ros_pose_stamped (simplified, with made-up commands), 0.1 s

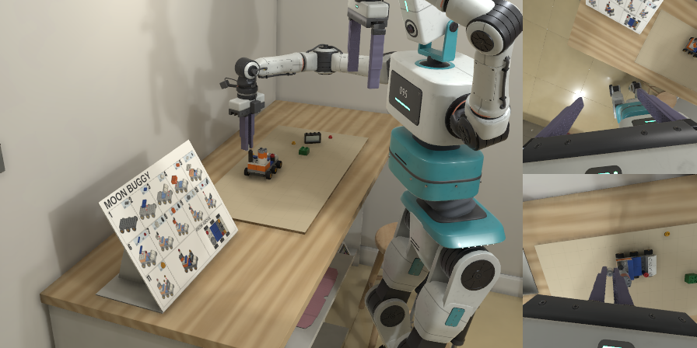R 498 -406 137, 1 0 -100, -75 -66 -1, 15. L 329 173 530, 0 0 -100, 0 -100 0, 128. Base. Camera 818 1492 923, -17 -89 -42, -98 19 0
right_pose: {position: {x: 0.4985, y: -0.4062, z: 0.1372}, orientation: {x: -0.911, y: 0.412, z: -0.003, w: 0.003}}
right_gripper: {position: 0.0145}
left_pose: {position: {x: 0.3294, y: 0.1733, z: 0.5300}, orientation: {x: 1.000, y: 0.000, z: 0.000, w: 0.001}}
left_gripper: {position: 0.1280}
base: {forward: 0.0000, left: 0.0000, turn_left: 0.000}

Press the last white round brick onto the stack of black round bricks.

right_pose: {position: {x: 0.4842, y: -0.4260, z: 0.1408}, orientation: {x: -0.912, y: 0.411, z: 0.000, w: 0.000}}
right_gripper: {position: 0.0097}
left_pose: {position: {x: 0.3297, y: 0.1737, z: 0.5299}, orientation: {x: 1.000, y: 0.000, z: 0.000, w: 0.000}}
